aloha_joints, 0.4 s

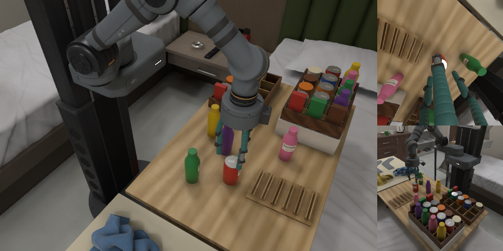R joints 61 -72 41 93 -14 54 13, 536 -57 923, 0 0 -100, -28 -96 0, 71. Torso joints 783. Base. Camera 719 -603 1562, -38 62 -69, 85 53 0
[1.059, -1.258, 0.712, 1.624, -0.250, 0.940, 0.230, 0.55, 0.783, 0.000, 0.000, 0.000]

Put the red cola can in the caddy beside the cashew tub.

[1.068, -1.271, 0.778, 1.632, -0.225, 0.851, 0.260, 0.55, 0.783, 0.000, 0.000, 0.000]
